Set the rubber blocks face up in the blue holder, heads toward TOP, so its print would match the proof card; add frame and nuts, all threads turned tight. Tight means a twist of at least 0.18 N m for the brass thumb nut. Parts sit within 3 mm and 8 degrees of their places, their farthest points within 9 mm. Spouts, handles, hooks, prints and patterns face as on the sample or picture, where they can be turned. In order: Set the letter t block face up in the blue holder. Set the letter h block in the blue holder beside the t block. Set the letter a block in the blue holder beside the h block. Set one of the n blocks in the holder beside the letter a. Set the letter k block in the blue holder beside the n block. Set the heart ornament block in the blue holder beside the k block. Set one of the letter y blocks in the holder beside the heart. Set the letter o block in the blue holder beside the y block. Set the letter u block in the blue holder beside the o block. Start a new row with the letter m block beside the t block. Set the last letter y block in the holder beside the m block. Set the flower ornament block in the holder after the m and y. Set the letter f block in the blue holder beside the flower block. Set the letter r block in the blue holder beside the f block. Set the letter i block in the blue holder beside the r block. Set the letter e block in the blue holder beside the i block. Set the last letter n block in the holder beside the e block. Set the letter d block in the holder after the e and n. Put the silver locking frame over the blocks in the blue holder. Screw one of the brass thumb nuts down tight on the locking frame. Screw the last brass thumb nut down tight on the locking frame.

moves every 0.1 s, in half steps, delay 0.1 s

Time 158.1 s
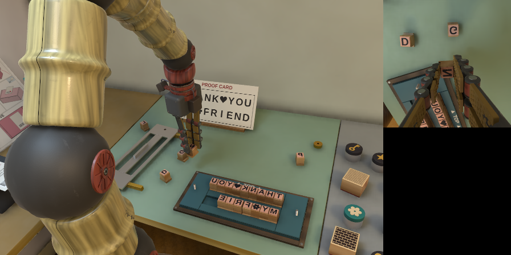C535 R487642435500600501562500578021e468512354

R545498370497474499500
R544502373497476499500
R539516390497478499500
R529534414497482499500
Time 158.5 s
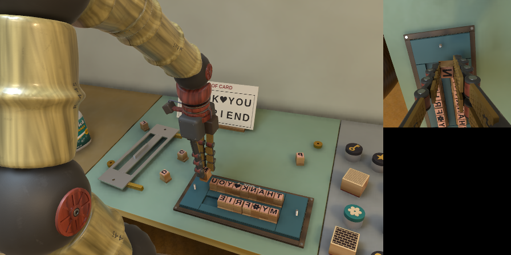C535 R496643410499600501548499588021e465508336

R518542449497488499500
R509538481
R504522498
R500508500
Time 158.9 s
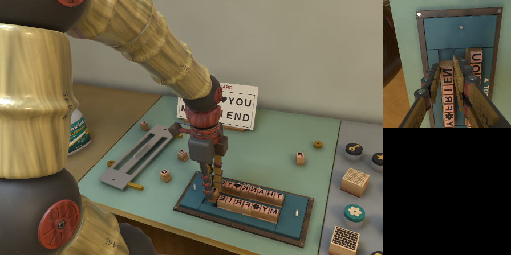C535 R499651401500600500542500591021e465509333

hold
hold
hold
hold
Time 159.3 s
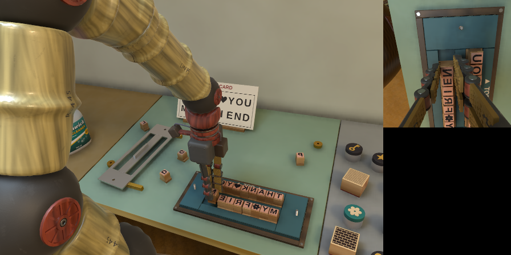C535 R499651401500600500542500591021e465509334

hold
R499498498
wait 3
R501500497
R503504497
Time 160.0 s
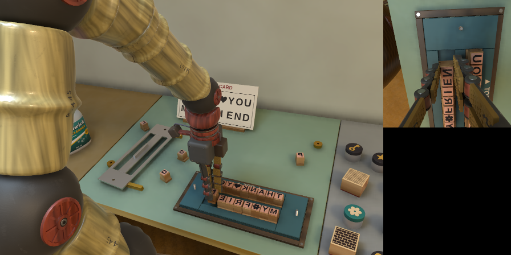C535 R499651401500600500542500591021e465509334

R505508496
R503508497
R502508495
R500510496
